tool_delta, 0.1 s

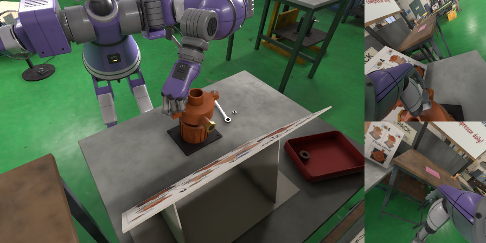R -568 333 357, 0 100 0, 36 0 -93, 96, tips 15 -12 123, 21 106 124, 4 106 125, -13 107 122. L -25 408 441, 0 100 0, 46 0 89, 3, tips 18 -34 106, 19 -58 109, 6 -45 62, -10 -43 56. Base. Camera 550, -1 71 70, 100 2 0

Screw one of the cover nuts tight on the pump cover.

R500500500 L500501500500500459502t500502500i499498500m500500500r500501500 B500500500
